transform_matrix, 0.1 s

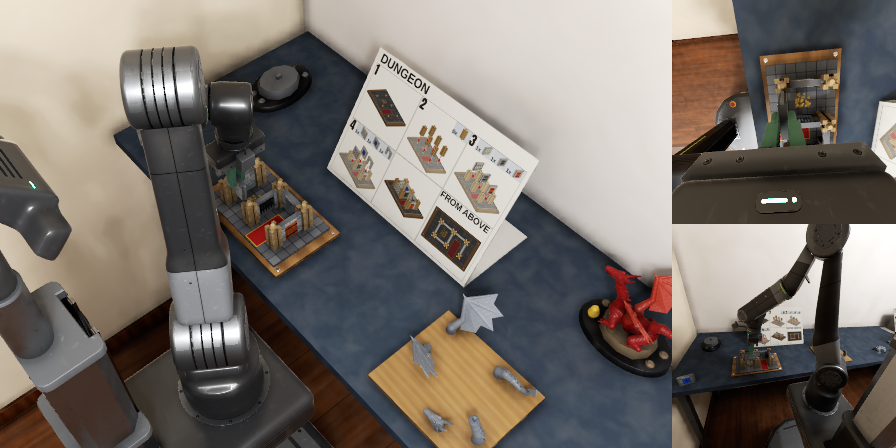R 322 298 125, 0 14 -99, 100 -1 0, 10. Base. Camera -191 -606 1271, 40 47 -79, 75 -66 -1
matrix: 0.011 1.000 -0.001 0.322 0.990 -0.011 0.143 0.298 0.143 -0.002 -0.990 0.125; gripper: 0.010
base: 0.000 0.000 0.000

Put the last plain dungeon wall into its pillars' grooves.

matrix: 0.011 1.000 0.000 0.322 0.990 -0.011 0.144 0.295 0.144 -0.001 -0.990 0.121; gripper: 0.000
